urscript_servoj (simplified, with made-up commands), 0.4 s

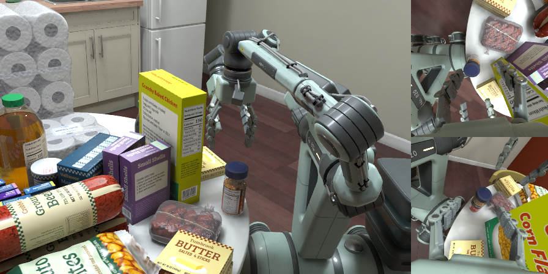R joints 145 59 -120 123 -15 58 -72, 349 -38 204, -19 78 -60, 91 37 19, 86. L joints -28 143 72 108 141 -97 -14, 371 109 237, 0 1 -100, 99 17 1, 80. Torso joints 163. Camera 485 997 700, -5 -89 -45, -100 3 6
right: servoj([2.5270, 1.0260, -2.0918, 2.1448, -0.2566, 1.0144, -1.2617])
right: rq_move(66)
left: servoj([-0.4953, 2.5000, 1.2516, 1.8800, 2.4657, -1.6938, -0.2485])
left: rq_move(79)
set_torso([0.163])

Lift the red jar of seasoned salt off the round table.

right: servoj([2.4925, 1.1571, -2.1572, 2.2887, -0.2498, 0.7698, -1.1312])
left: servoj([-0.5632, 2.5430, 1.3319, 1.9953, 2.4601, -1.5857, -0.4026])
